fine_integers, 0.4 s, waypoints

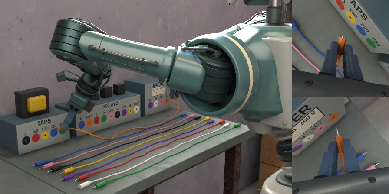R 565 -274 864, 45 -21 -87, -45 -89 -1, 12. L 557 252 864, 39 32 -86, 63 -77 0, 12. Base. Camera -443 943 1253, 67 -70 -24, -72 -69 0
56465,-27375,86362,28588,-6812,7665,1156,55670,25173,86422,-27031,-9654,-7404,1154,0,0,0

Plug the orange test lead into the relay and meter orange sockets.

56526,-28839,86470,29811,-2934,8062,0,55845,16662,86455,-29194,-4440,-7993,32,0,4,1
